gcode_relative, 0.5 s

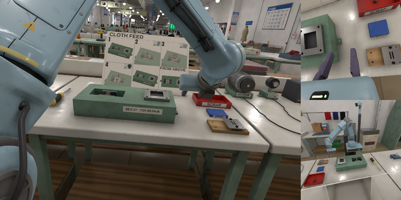R 526 -335 108, 71 1 -70, 2 -100 0, 44. Base. Camera -56 -173 298, 93 -1 -36, 3 -100 8

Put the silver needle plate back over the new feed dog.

G91 G1 X-21.1 Y-111.3 Z-13.9 A0.2 B-5.3 C0.1 S43.8
